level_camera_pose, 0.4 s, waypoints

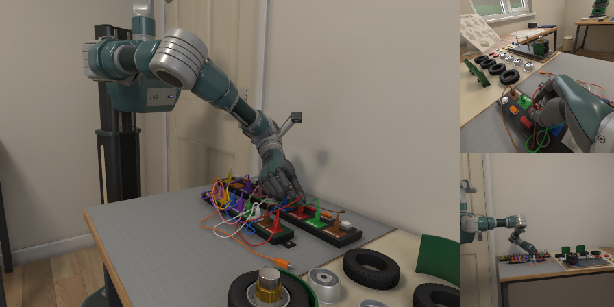R 165 237 623, 56 72 -41, -53 -7 -85, 5, tips 15 32 124, 16 61 126, 6 44 74, -10 40 66, -21 39 59. Base. Camera 293, 1 21 98, 100 -3 0
R541559406556572459447493415005t500500500i500500500m500500500r500500500l500500500 B500500500

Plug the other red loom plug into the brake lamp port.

R541559406556572459447493415000t500506500i501491500l501500500
